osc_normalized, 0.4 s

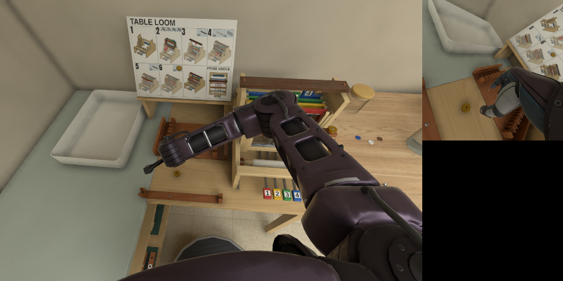R 455 80 914, 0 0 -100, 96 27 0, 28, tips 12 12 105, 13 67 105, 5 37 62, -9 34 55, -18 33 50. Base. Head -10 56. Camera 122 -13 1485, 55 -10 -83, -17 -99 0

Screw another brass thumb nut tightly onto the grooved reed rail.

[-0.001, 0.002, -0.525, 0.000, 0.000, 0.000, 0.31, 0.000, 0.000, 0.000, 0.000, 0.000, 0.000, 0.000, 0.000, 0.000, 0.000, 0.000, 0.000, 0.000, 0.000, 0.000, 0.000, 0.000, 0.000, 0.000, 0.000]
